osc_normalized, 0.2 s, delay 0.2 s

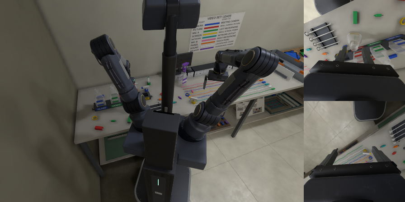R 331 -252 319, 0 0 -100, 0 100 0, 110. L 292 341 222, 0 0 -100, -11 99 0, 48. Base. Camera -536 -69 970, 70 20 -69, 24 -97 -3

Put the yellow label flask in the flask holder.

[0.000, 0.000, 0.000, 0.000, 0.000, 0.000, -1.00, 0.004, 0.001, -0.102, 0.000, 0.000, 0.000, 0.44, 0.000, 0.000, 0.000]
